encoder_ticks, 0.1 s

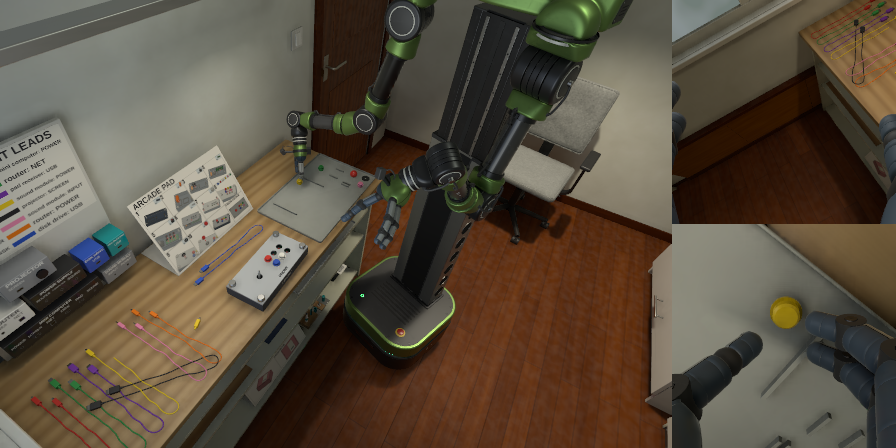R joints 71 6 68 30 -102 49, 250 -536 68, 0 0 -100, -51 -86 0, 28, tips 0 -23 145, 12 22 146, -12 22 147. L joints 0 8 133 34 -98 69, 597 164 522, 85 5 -53, -16 -93 -34, 126, tips 0 75 145, 12 -75 147, -12 -74 146. Torso joints 825. Base. Camera 1092 574 1184, -49 -50 -72, -76 65 7
2852,2121,2824,2392,893,2601,28,0,-23,145,12,22,146,-12,22,147,2047,2142,3559,2438,935,2831,126,0,75,145,12,-75,147,-12,-74,146,825,0,0,2048

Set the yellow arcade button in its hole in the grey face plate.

2852,2140,2760,2388,931,2578,28,0,-23,145,12,22,146,-12,22,146,2047,2142,3559,2438,935,2831,126,0,75,145,12,-74,147,-12,-74,146,825,0,0,2048
